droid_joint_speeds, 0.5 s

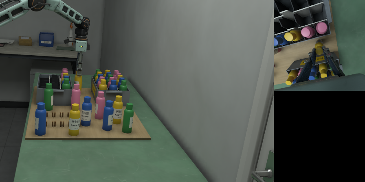R joints -22 54 24 63 -21 67 44, 559 354 148, 0 0 -100, -2 100 0, 27. Torso joints 406. Base. Camera 425 -1547 609, 24 93 -28, 97 -22 11

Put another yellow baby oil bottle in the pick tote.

[0.01, -0.09, 0.05, -0.07, 0.01, 0.16, -0.01, 1.00, 0.001, 0.000, 0.000, 0.000]
